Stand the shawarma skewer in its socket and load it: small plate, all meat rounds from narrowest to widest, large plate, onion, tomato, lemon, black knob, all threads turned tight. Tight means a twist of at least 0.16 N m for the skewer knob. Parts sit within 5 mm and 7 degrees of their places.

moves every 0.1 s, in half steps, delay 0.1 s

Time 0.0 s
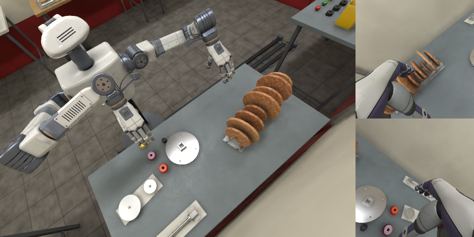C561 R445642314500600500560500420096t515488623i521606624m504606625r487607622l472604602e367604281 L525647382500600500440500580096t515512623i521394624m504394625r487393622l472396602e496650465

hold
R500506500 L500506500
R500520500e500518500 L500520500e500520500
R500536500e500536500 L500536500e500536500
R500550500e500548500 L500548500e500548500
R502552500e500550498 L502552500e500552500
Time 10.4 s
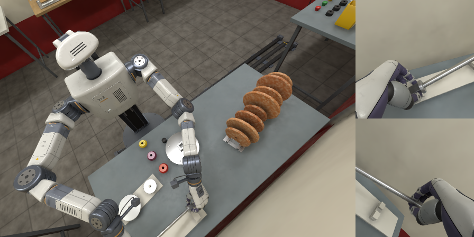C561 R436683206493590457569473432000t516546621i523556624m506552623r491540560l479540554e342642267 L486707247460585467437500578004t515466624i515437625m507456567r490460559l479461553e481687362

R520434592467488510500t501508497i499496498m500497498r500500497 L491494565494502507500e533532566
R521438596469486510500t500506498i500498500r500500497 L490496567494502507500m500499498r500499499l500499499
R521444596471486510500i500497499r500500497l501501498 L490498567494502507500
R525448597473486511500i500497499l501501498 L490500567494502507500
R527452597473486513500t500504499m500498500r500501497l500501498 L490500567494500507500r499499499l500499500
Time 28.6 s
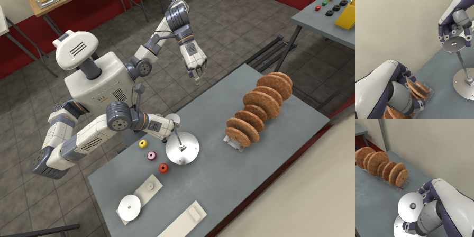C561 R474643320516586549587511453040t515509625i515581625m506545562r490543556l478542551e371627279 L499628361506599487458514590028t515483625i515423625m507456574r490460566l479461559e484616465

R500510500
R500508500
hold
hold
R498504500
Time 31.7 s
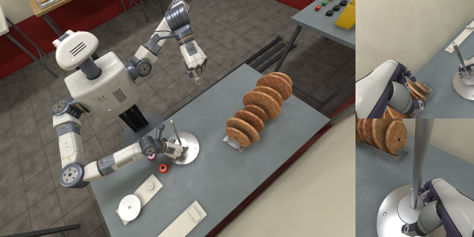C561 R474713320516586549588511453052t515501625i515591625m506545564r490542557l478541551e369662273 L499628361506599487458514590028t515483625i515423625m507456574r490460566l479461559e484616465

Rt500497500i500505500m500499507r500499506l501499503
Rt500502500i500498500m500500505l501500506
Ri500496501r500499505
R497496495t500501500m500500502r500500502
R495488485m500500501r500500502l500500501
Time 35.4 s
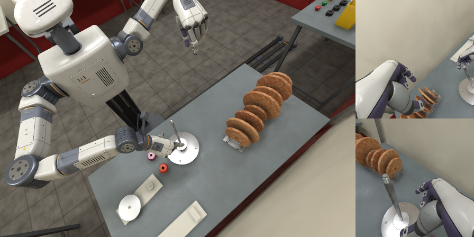C561 R470666310516586549587511453060t515495624i515598625m506543574r490541566l479539559e363618270 L499589361506599487458514590028t515483625i515423625m507456574r490460566l479461559e484577465

R500460500e500458500 L500458500e500458500
R500458500e500458500 L500458500e500458500
R500460500e500460500 L500460500e500460502
R500458500e500460500 L500458500e500460500
R500458500e500460500 L500460500e500460500
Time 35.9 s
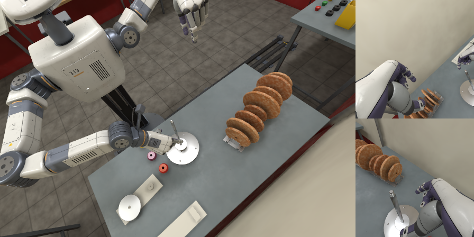C561 R470655310516586549588511453060t515495624i515598625m506543574r490541566l479539559e363608270 L499578361506599487458514590028t515483625i515423625m507456574r490460566l479461559e484567465

R500462500e500460500 L500462500e500460500
R500462500e500460500 L500462500e500460502
R500460500e500458500 L500458500e500460500
R500460500e500460500 L500460500e500460500
R500458502e500460500 L500460500e500460500
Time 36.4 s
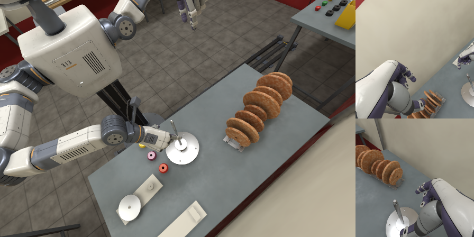C561 R471644310516586549587511453060t515495624i515598625m506543574r490541566l479539559e363597270 L499568361506599487458514590028t515483625i515423625m507456574r490460566l479461559e484556465

R500458500e500460500 L500458500e500458500
R500460500e500460500 L500458500e500460500
R500460500e500460500 L500460500e500460500
R500460500e500460500 L500462500e500462500
R500464500e500462500 L500464500e502462500
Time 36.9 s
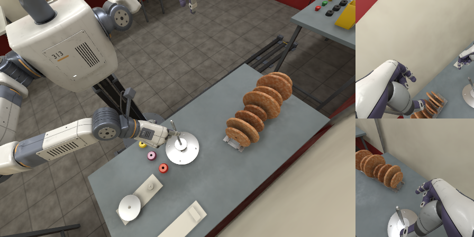C561 R470634310516586549587511453060t515495624i515598625m506543574r490541566l479539559e363587270 L499557361506599487458514590028t515483625i515423625m507456574r490460566l479461559e484546465

R500470500e500464500 L500470500e504466503
R500480500e500472500 L500478500e504474503
R500488500 L500486500e502486502
Le500494500
hold
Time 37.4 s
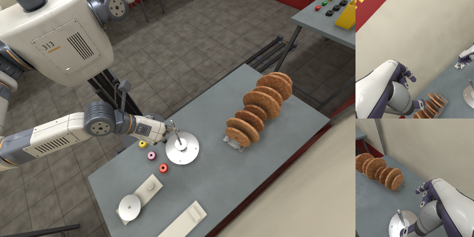C561 R470627310516586549588511453060t515495624i515598625m506543574r490541566l479539559e363579270 L499550361506599487458514590028t515483625i515423625m507456574r490460566l479461559e485538465

hold
R500498500
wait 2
B500504500
B500515500
B500529500
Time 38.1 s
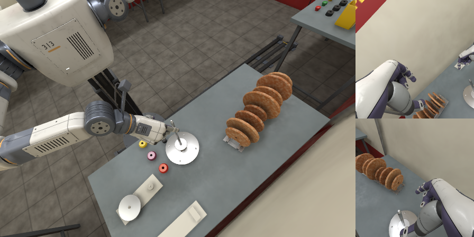C561 R471627311516586549588511453060t515495624i515598625m506543574r490541566l479539559e363579270 L499550361506599488458514590028t515483625i515423625m507456574r490460566l479461559e485538465

B500542500
B500552500
B499559500
B499563500
B500564500
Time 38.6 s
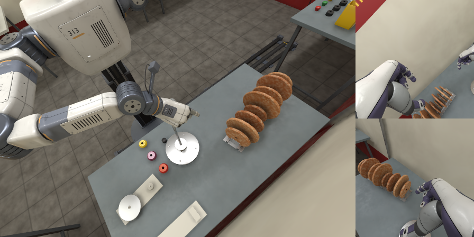C561 R492627327515586549588511453060t515495624i515598625m506543574r490541566l479539559e381579284 L520550377506599488458514590028t515483625i515423625m507456574r490460566l479461559e503538479

B500561500
B500555500
B500547500
B500535500
B500523500
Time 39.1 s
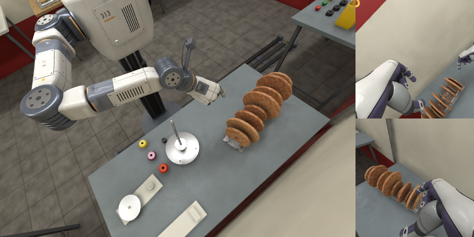C561 R516627345515586549587511453060t515495624i515598625m506543574r490541566l479539559e406579302 L545550395505599487458514590028t515483625i515423625m507456574r490460566l479461559e528538497

hold
hold
hold
hold
hold
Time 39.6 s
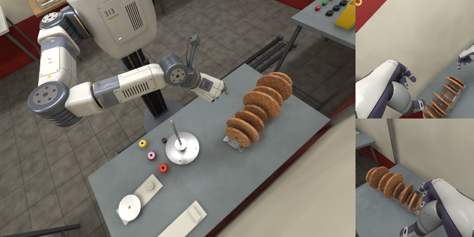C561 R518627346516586549587511453060t515495624i515598625m506543574r490541566l479539559e410579306 L546550396506599488459514590028t515483625i515423625m507456574r490460566l479461559e532538501

hold
hold
hold
hold
hold
